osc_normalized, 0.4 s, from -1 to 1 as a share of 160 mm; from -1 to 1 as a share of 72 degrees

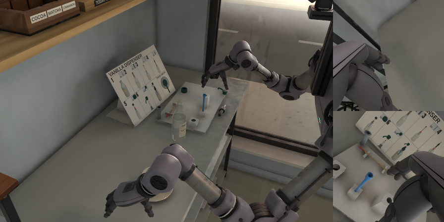R 475 -377 956, 0 0 -100, 100 0 0, 96, tips 15 -12 123, 26 105 124, 5 106 125, -11 40 66, -27 38 60. L 592 425 957, 0 0 -100, -100 0 0, 96, tips 15 12 123, 26 -105 124, 5 -106 125, -16 -106 122, -40 -102 103. Base. Camera 330 932 1694, 24 -79 -57, -96 -29 0

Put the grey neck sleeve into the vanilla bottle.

[0.000, 0.000, 0.000, 0.000, 0.000, 0.000, -1.00, 0.000, 0.000, 0.000, 0.000, 0.000, 0.000, 0.000, 0.000, 0.000, 0.000, 0.000, 0.000, 0.000, 0.000, 0.000, 0.000, 0.000, 0.000, 0.000, 0.000, 0.000, -1.00, 0.000, 0.000, 0.000, 0.000, 0.000, 0.000, 0.000, 0.000, 0.000, 0.000, 0.000, 0.000, 0.000, 0.000, 0.000, -0.389, -0.516, 0.157]
